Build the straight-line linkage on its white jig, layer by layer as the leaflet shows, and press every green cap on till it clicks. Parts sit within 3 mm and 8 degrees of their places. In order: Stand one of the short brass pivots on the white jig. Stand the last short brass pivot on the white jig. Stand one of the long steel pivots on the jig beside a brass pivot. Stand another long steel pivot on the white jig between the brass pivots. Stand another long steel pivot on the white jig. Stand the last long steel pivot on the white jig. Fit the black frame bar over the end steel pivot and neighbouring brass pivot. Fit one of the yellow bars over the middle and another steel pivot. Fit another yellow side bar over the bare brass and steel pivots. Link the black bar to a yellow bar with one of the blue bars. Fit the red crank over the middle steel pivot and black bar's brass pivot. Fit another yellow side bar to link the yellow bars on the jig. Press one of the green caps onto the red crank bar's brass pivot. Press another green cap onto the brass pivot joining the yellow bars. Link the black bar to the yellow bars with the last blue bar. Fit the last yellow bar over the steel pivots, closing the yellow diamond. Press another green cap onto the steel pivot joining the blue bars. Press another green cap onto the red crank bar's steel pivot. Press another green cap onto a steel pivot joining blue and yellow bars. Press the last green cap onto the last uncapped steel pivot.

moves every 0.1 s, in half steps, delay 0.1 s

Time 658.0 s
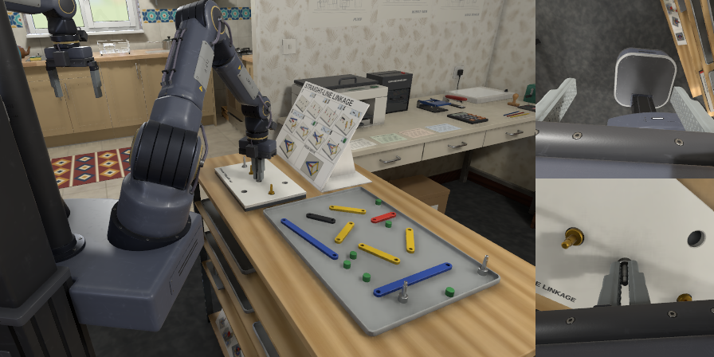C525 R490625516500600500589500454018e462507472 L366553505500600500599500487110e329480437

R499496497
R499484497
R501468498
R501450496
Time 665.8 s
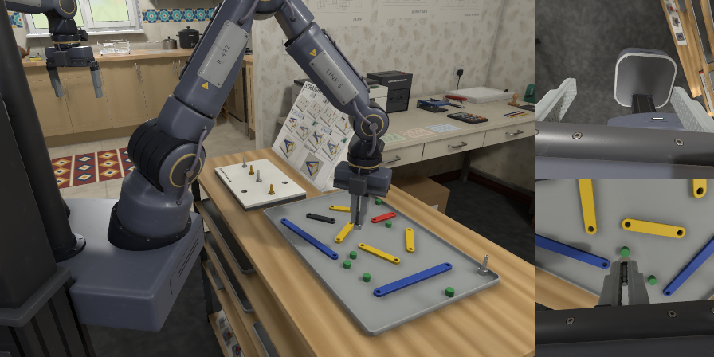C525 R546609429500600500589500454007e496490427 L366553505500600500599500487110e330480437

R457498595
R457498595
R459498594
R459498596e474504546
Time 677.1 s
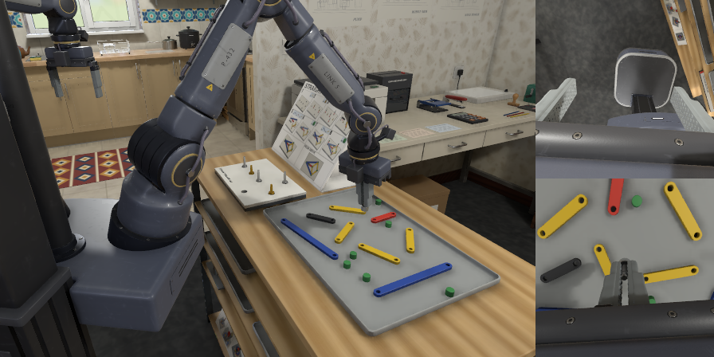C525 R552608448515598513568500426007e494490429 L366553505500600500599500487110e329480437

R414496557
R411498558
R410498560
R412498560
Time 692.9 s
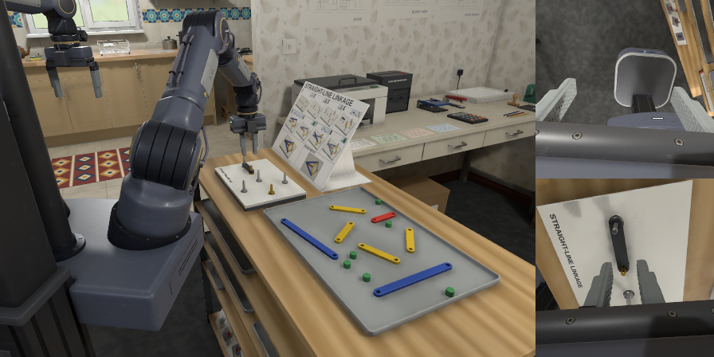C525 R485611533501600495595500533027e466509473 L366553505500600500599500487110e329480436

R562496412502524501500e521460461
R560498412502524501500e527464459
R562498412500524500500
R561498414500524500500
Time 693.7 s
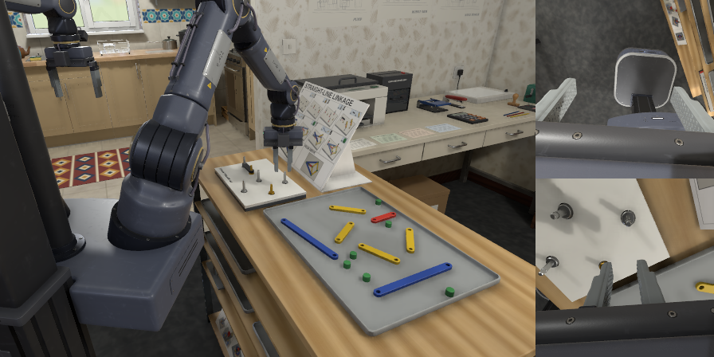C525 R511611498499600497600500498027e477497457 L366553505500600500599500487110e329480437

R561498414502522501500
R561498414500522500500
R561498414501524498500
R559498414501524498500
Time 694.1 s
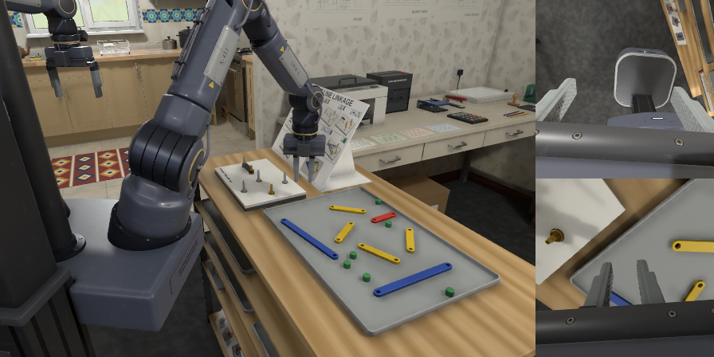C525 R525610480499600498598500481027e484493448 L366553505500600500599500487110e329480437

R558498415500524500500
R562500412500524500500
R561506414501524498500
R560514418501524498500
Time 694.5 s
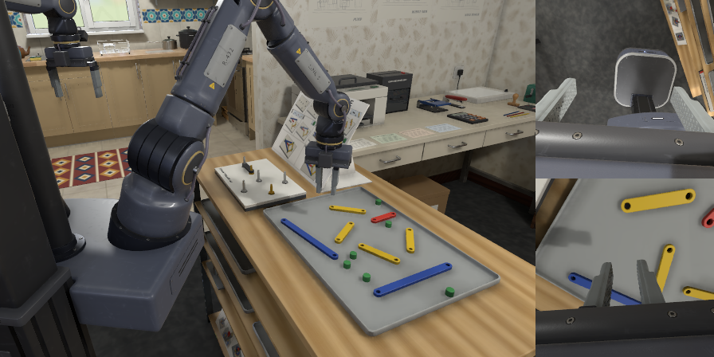C525 R540611459500600499592500461027e493493439 L366553505500600500599500487110e329480437

R547530434503520499500e537524499
R532544450501516498500
R518542470500514500500
R507532488500508500500
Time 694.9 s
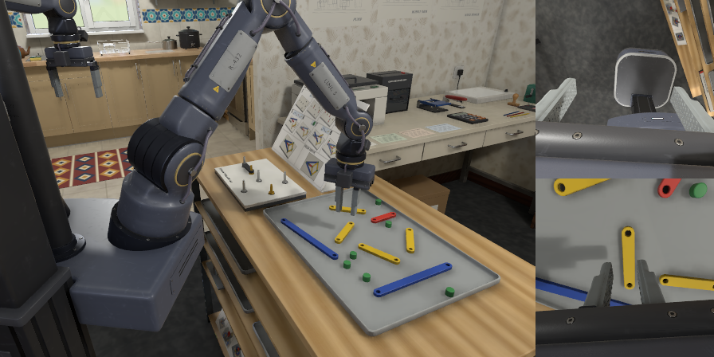C525 R548618448500600500587500450027e499497439 L366553505500600500599500487110e329480437

R502520494501504498500
R499510497
hold
R498500499
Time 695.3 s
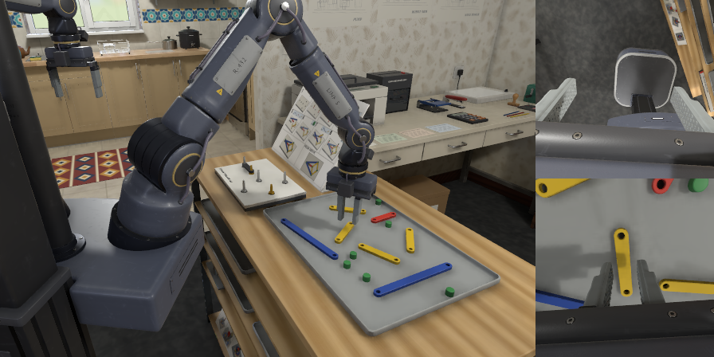C525 R549623448500600500585500448027e502501441 L366553505500600500599500487110e329480437

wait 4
R498498499
hold
R498498499
hold
hold
R498508499
R498518499
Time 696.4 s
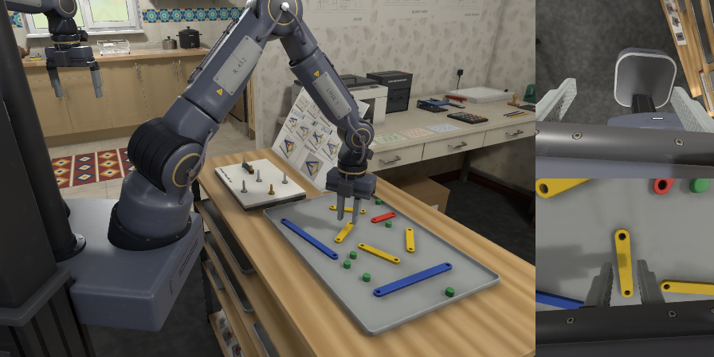C525 R548623448500600500585500448027e503501441 L366553504500600500599500487110e329480437

R498526499
R498528499
R498524499500502500500
R498514499
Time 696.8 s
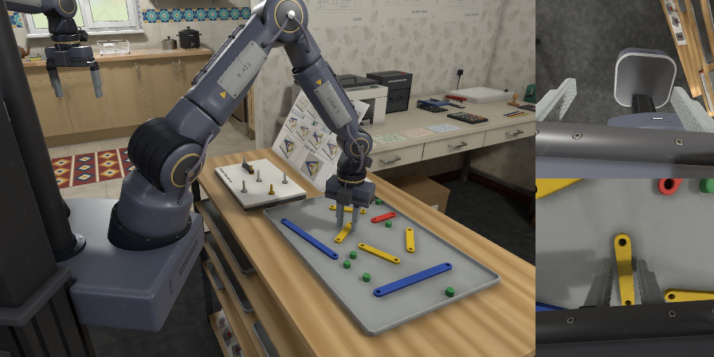C525 R548629448500600500585500448027e505504442 L366553505500600500599500487110e329480437

R498506499
hold
hold
R499498497500500500473
hold
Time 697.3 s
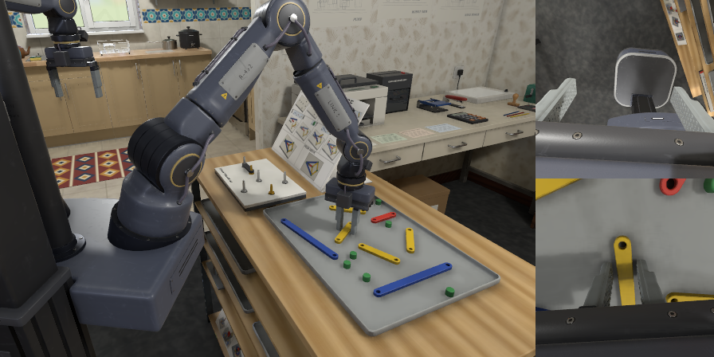C525 R548630448500600500585500447027e506506443 L366553505500600500599500487110e329480437

hold
hold
hold
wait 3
R498484499
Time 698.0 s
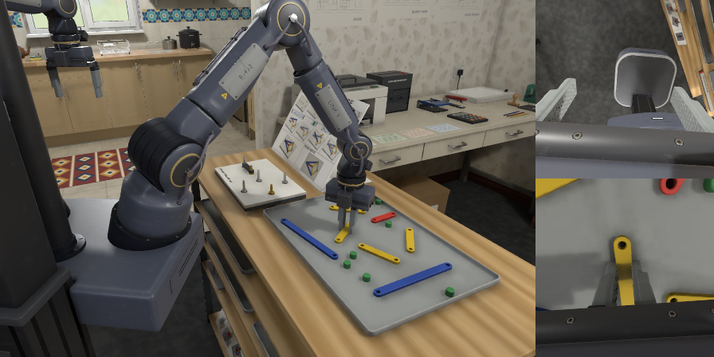C525 R548630448500600500585500447015e506506443 L366553505500600500599500487110e329480437

R496466500
R488440508
R477420521
R456428541500498500500
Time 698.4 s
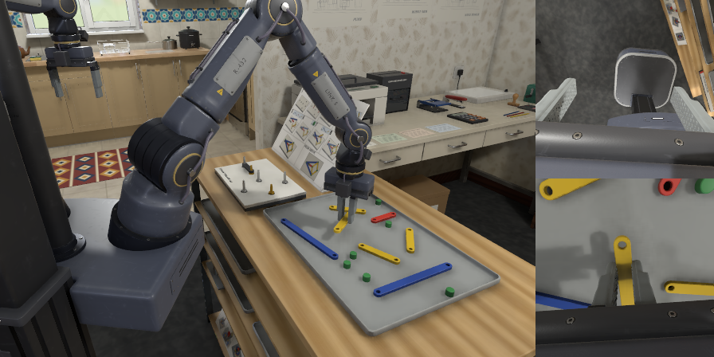C525 R546618451500600500585500447015e499498440 L366553504500600500599500487110e329480437

R437448557
R428468571
R422484575
R422496575
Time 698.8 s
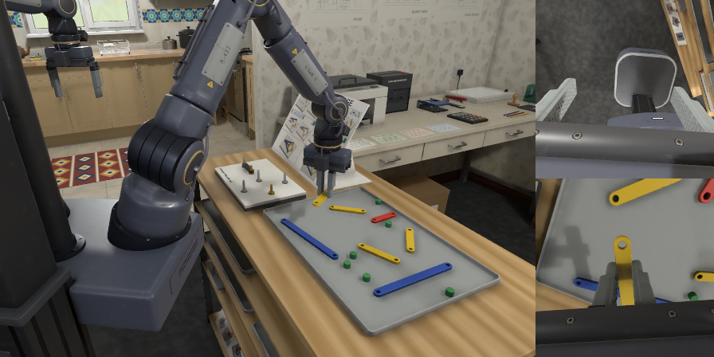C525 R531611465500600500585500448015e487491442 L366553505500600500599500487110e329480437

R424498576500498500500e453498538
R422498575e451500539
R421498577e451502537
R422500575e452506535
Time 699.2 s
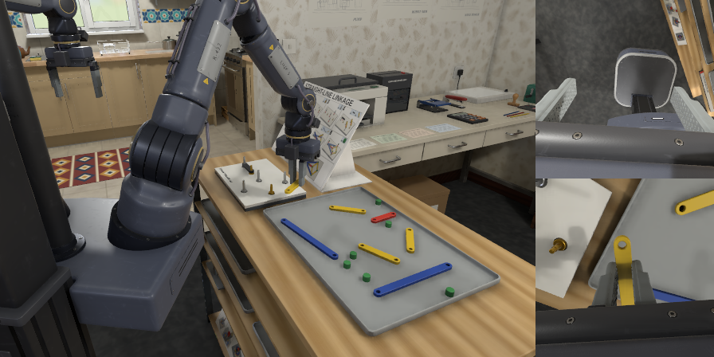C525 R516611479500600500586499449015e479491448 L366553505500600500599500487110e329480437

R421500577
R424498576
R424498576502498501500
R429502567
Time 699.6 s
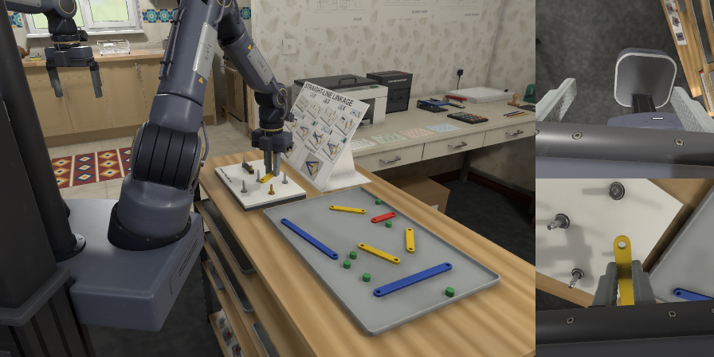C525 R497611499500600500586500449015e466493457 L366553505500600500599500487110e329480437

R440504556
R456506543
R473508526
R487510512
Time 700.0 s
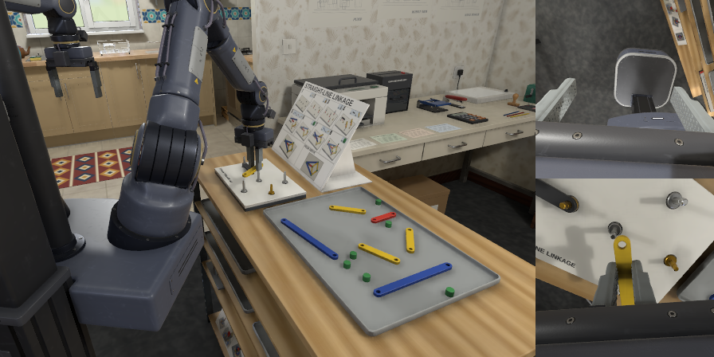C525 R487612508500600500586500449015e460496461 L366553505500600500599500487110e329480437

R494508504
hold
hold
hold
hold
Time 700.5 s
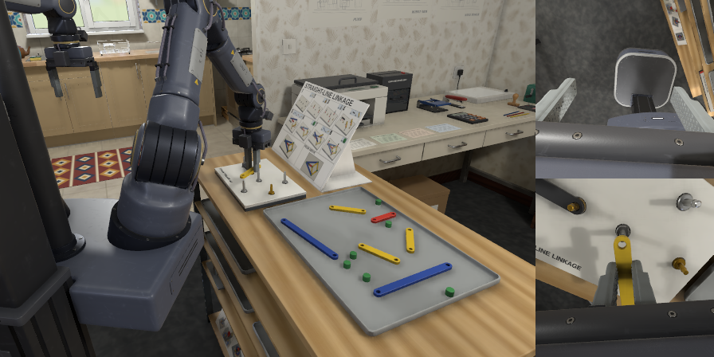C525 R486614509500600500586500449015e459497463 L366553505500600500599500487110e329480437

hold
R503500497
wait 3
R498504499
R500512500500498500500
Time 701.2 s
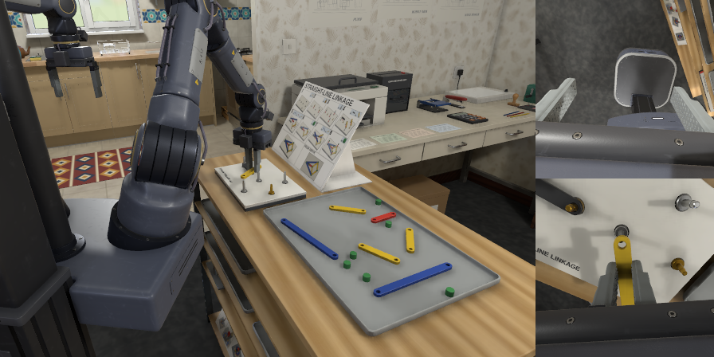C525 R486614509500600500586500449015e459497463 L366553505500600500599500487110e329480437

R501518498
R501524498
R499530497
R499534497
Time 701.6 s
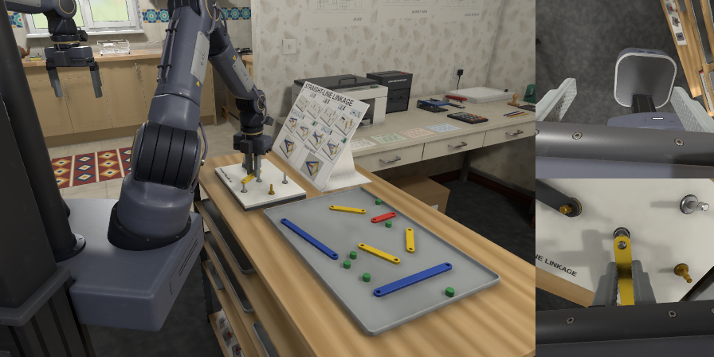C525 R486620509500600500587500450016e460500466 L366553505500600500599500487110e329480437

R501528498
R501518498
R501508498
R501502498
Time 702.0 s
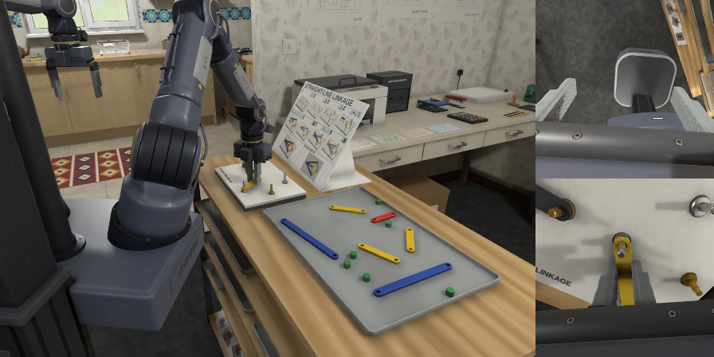C525 R486624509500600500587500450015e461503468 L366553505500600500599500487110e329480437

hold
hold
R501502498500500500510
R501502498500500500508
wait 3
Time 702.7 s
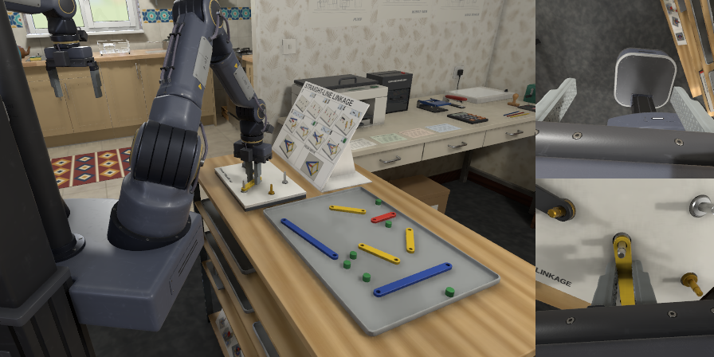C525 R486624509500600500587500450023e461503469 L366553505500600500599500487110e329480437

hold
R499490497
R499476497
R501458496500498500504
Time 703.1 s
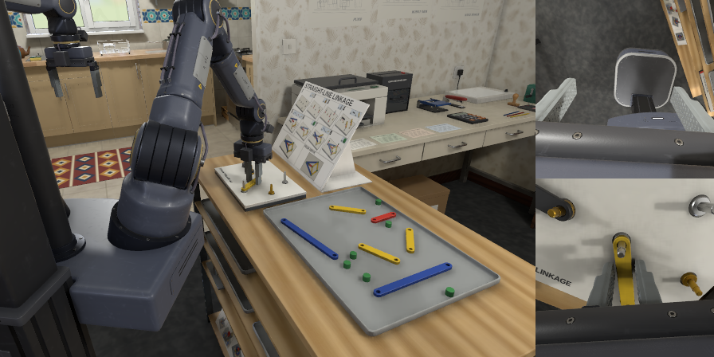C525 R486623509500600500586500450023e461502468 L366553505500600500599500487110e329480437

R504440495e487470473
R518442486e496470471
R543458467500498500500
R566480451500496500500
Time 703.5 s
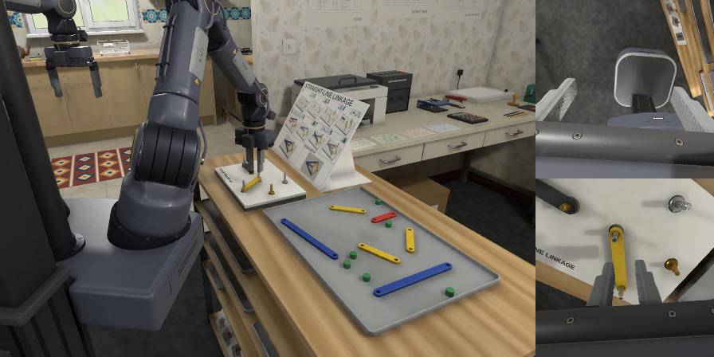C525 R489612507500600500587500451027e460497462 L366553505500600500599500487110e329480437

R580490443500494500500
R584496438500494500500
R585498436500496500500
R585498434498496499500
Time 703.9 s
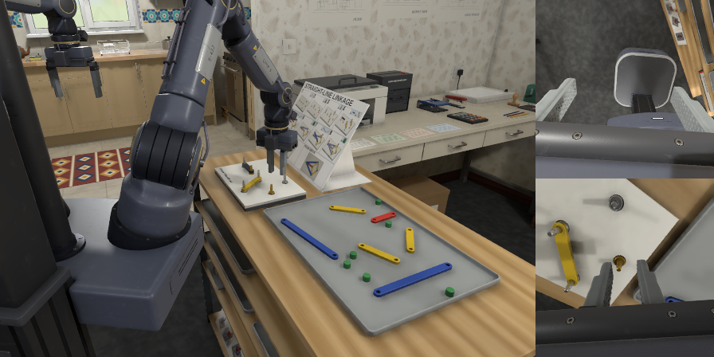C525 R509610493500600501589501455027e474493454 L366553505500600500599500487110e329480437

R585498434498494499500
R587498437500494500500
R584500438500494500500
R585498436
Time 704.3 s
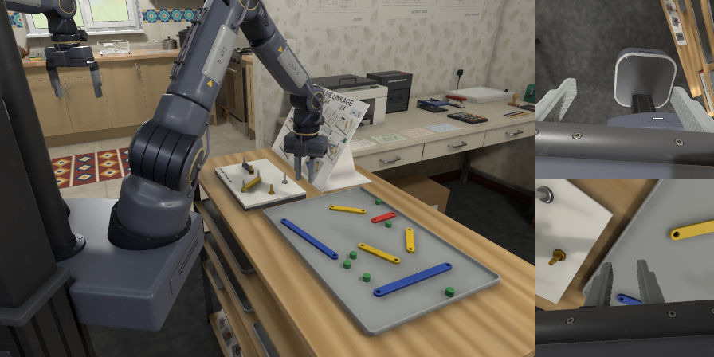C525 R526610481499600500591501458027e483494450 L366553505500600500599500487110e329480437

R585498434501496498500e541514482
R587498435501494498500
R585498436500494500500
R582498437500496500500
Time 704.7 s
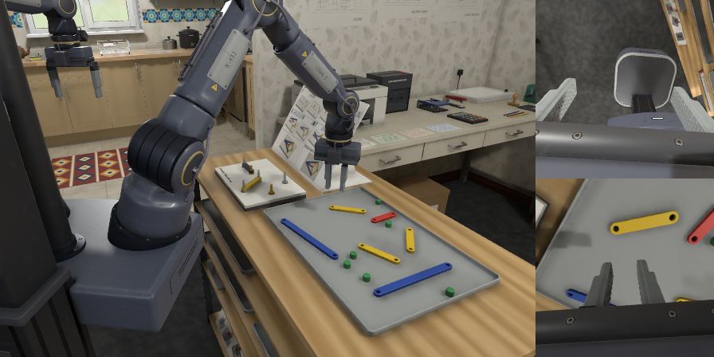C525 R547610466499600500593500462027e495497444 L366553505500600500599500487110e329480437

R585500434501496498500
R585500436501494498500
R584498438500494500500
R585502436500494500500
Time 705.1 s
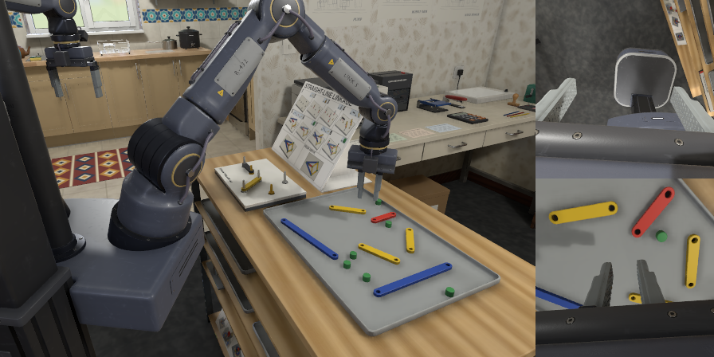C525 R567610452500600500594500466027e506504440 L366553504500600500599500487110e329480437

R585508436
R574522443501496498500
R558538456501494498500
R538544469
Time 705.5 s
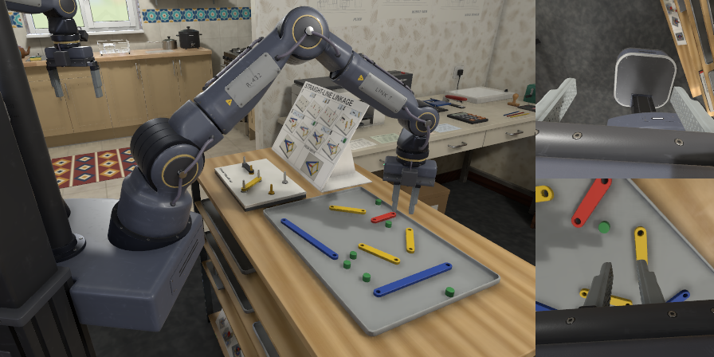C525 R582614442500600500595500469027e515512436 L366553504500600500599500487110e329480437

R517536485
R505526493
R501516498500498500500
R500506500
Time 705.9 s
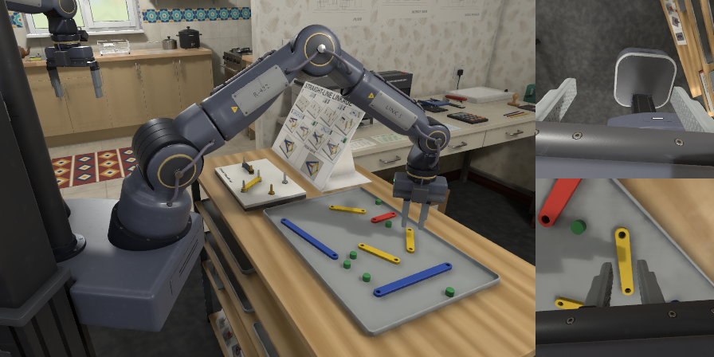C525 R586622439500600500596500470027e521519435 L366553505500600500599500487110e329480437

hold
hold
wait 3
R496496499
hold
